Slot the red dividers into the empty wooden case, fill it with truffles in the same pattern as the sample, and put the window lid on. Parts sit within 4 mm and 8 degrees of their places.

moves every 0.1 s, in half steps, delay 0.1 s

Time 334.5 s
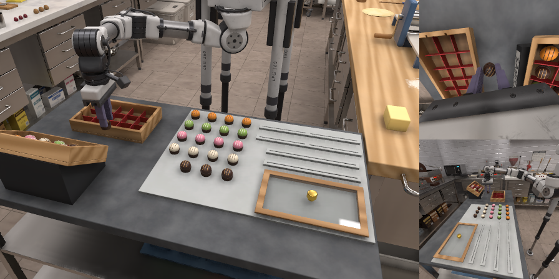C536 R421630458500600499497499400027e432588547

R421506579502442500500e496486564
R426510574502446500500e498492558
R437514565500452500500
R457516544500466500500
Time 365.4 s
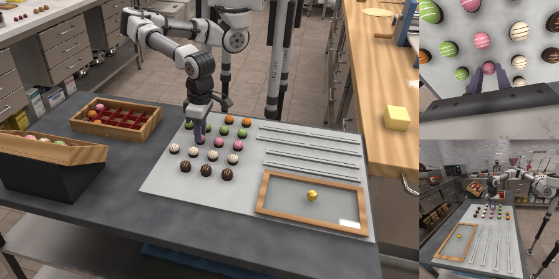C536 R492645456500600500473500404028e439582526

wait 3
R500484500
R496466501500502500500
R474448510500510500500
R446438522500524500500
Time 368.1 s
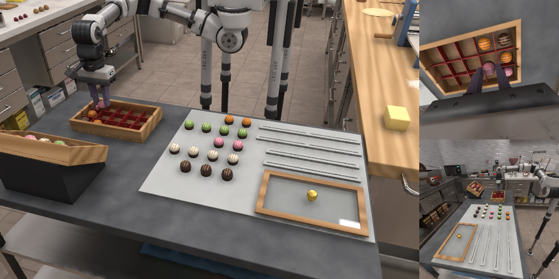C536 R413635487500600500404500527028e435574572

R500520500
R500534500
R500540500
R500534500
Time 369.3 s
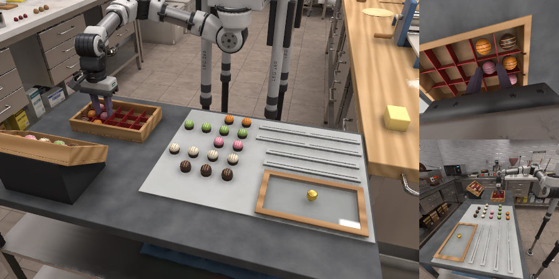C536 R413644487500600500404500527032e434579573

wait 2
R500486500
R505470497500498500500
R525458482500486500500
R548456467500472500509
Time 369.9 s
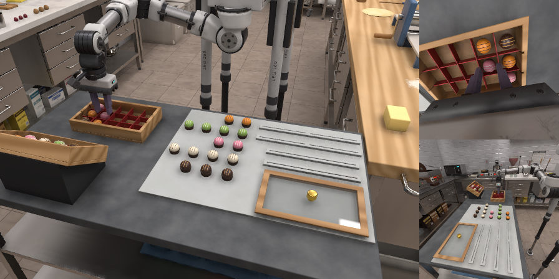C536 R414640486500600500403500525032e434576572

R567468452500456500500
R576482446500446498500
R582492443500440498500
R582496443500438500500
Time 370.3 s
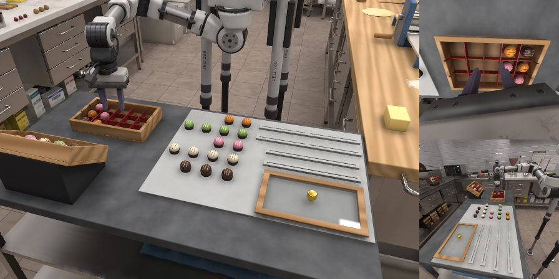C536 R427634477500600500400500496041e434574566

R582498443500438500500
R582498443502440498500
R582502445502440498500
R582504445500438500500
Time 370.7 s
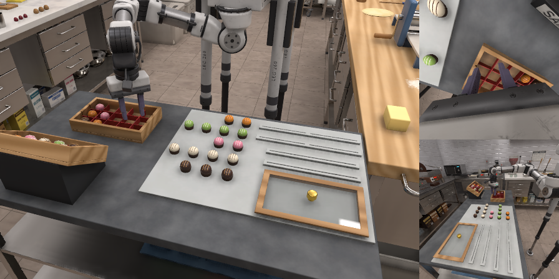C536 R444633465500600500413500451041e434575553

R582504443498438500500
R580506443500440498500
R578514446500442498500
R571520451500446500500
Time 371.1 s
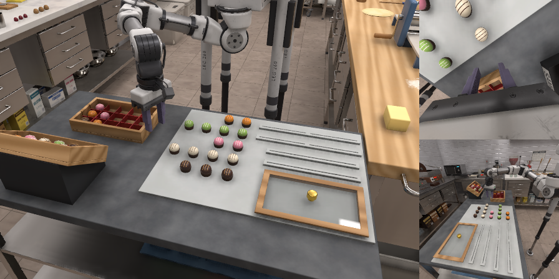C536 R462634452500600500445500417041e436578537

R550524466500462500500
R527524482500478500500
R508514492
R502504498
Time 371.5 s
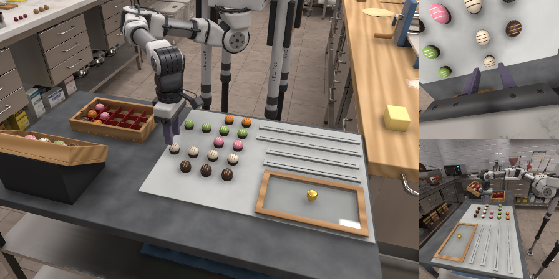C536 R474639444500600501473501404041e439582526

hold
hold
hold
hold
R500512500500500500495
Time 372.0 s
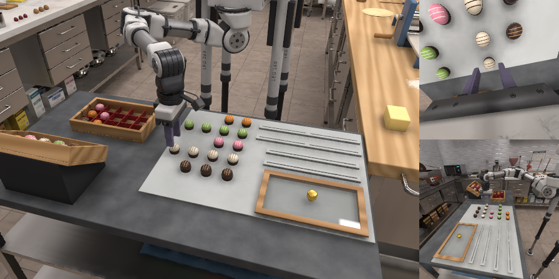C536 R474639444500600500473500404041e439582526

R500524500
R500528500
R500526500
R500516500
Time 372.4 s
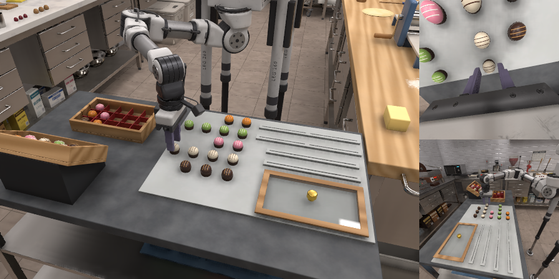C536 R474644444500600500472500404036e438583526

hold
hold
R500500500500500500490
hold
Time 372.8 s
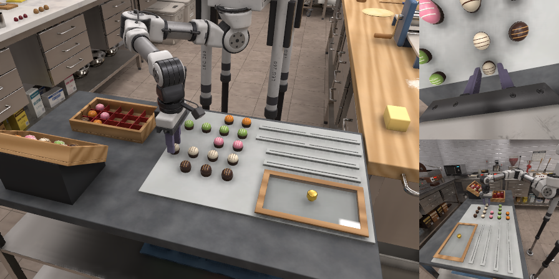C536 R474645444500600500473500404030e438584525

R500500500500500500496
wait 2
R500484500
R497468503
R480448519500510500500
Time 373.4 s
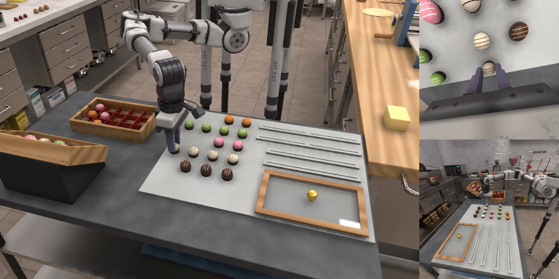C536 R474644444500600500473500404028e438584526

R459440538500524498500
R440450554500542498500
R430468565500556500500
R423482570500560502500
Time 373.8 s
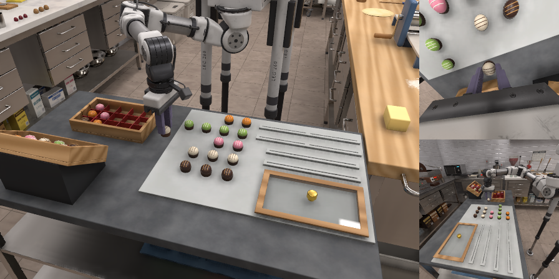C536 R464632454500600500451500413028e435577541

R422490573502562500500
R422494573502562500500
R421498571500562502500
R421500571500562502500
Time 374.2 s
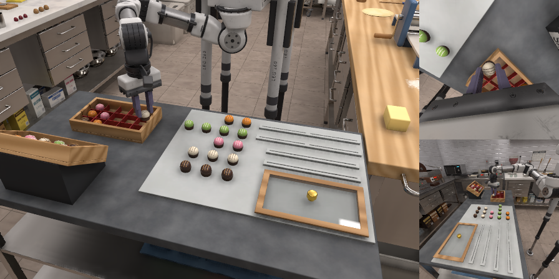C536 R449630467501600500420500440028e434575555

R422500573500562500500
R422502573500562500500
R422506573500562500500
R425510570502560502500
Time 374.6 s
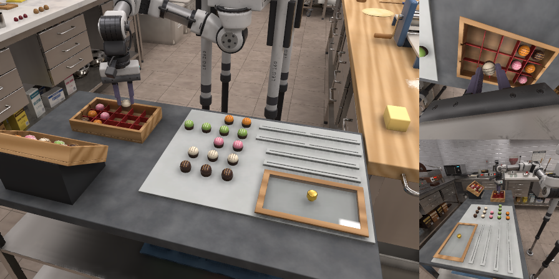C536 R432630483500600500401500484028e436573572

R432512562502556502500
R451516546500540502500
R471518527500520500500
R488512511500508500500
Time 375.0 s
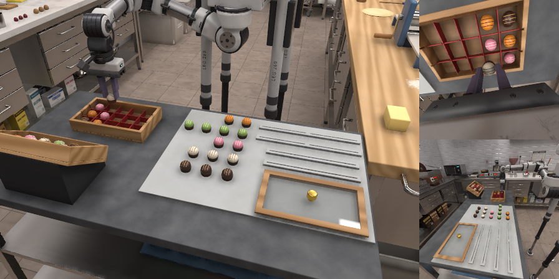C536 R418633496500600500403500524028e438573583

hold
hold
hold
hold
R500510500
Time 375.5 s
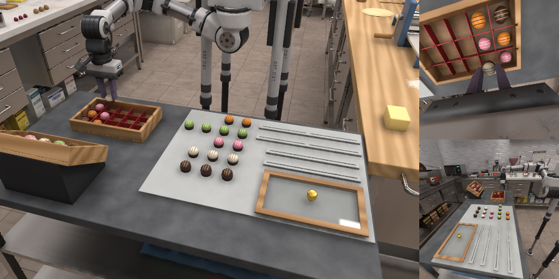C536 R416635498500600500404500527028e438573584

R500520500
R500534500
R500540500
R500534500
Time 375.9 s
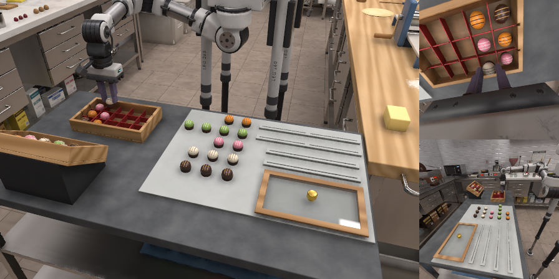C536 R416640498500600500404500527028e437576584

R500520500
hold
R500502500500500500510
R500500500500500500504
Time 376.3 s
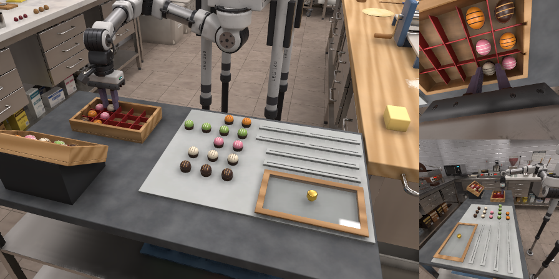C536 R416644498500600500404500527028e437578584

hold
hold
hold
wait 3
R500486500
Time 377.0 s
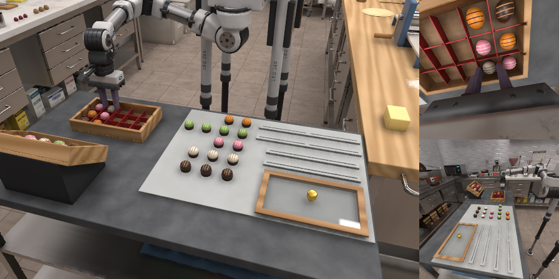C536 R416644498500600500404500527032e437578584

R505468497500498500500
R528456477500486500500
R556454455500472500509
R578468436500456500500
